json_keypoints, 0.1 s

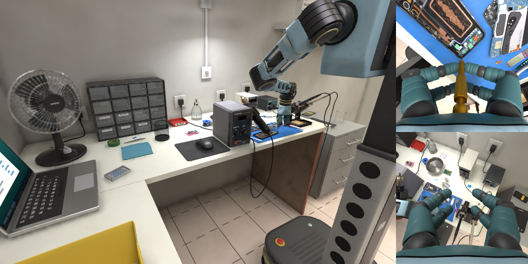R 470 -222 1168, 58 27 -77, 42 -91 0, 35, tips 19 -26 131, 19 26 131, -19 26 131, -19 -26 131. L 379 -54 788, 0 0 -100, 76 -65 0, 4, tips 19 9 108, 19 -11 108, -19 -6 107, -19 5 107. Base. Camera -353 844 1214, 82 -41 -39, -46 -89 -2
{"right": {"points": [400.1, -254.5, 1260.7, 458.1, -197.0, 1168.6, 481.2, -246.7, 1168.4], "thumb": [18.6, -25.5, 131.0], "index": [18.6, 25.5, 131.0], "middle": [-18.6, 25.6, 130.9], "ring": [-18.6, -26.0, 130.9]}, "left": {"points": [379.9, -53.6, 908.4, 388.7, -61.7, 788.4, 370.2, -46.0, 788.4], "thumb": [18.6, 9.4, 108.2], "index": [18.6, -11.1, 108.2], "middle": [-18.6, -5.9, 107.1], "ring": [-18.6, 5.5, 107.4]}, "base": [0.0, 0.0, 0.000]}

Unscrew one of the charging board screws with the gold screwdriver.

{"right": {"points": [400.2, -254.5, 1260.5, 458.4, -197.1, 1168.5, 481.3, -246.4, 1168.3], "thumb": [18.6, -25.3, 130.9], "index": [18.6, 25.6, 130.9], "middle": [-18.6, 25.6, 131.0], "ring": [-18.6, -26.7, 130.8]}, "left": {"points": [390.3, -57.8, 905.8, 399.9, -58.6, 785.8, 379.9, -57.7, 785.9], "thumb": [18.6, 4.9, 105.3], "index": [18.6, -4.4, 104.3], "middle": [-18.6, -1.2, 103.5], "ring": [-18.6, 0.2, 103.8]}, "base": [0.1, 0.0, 0.000]}
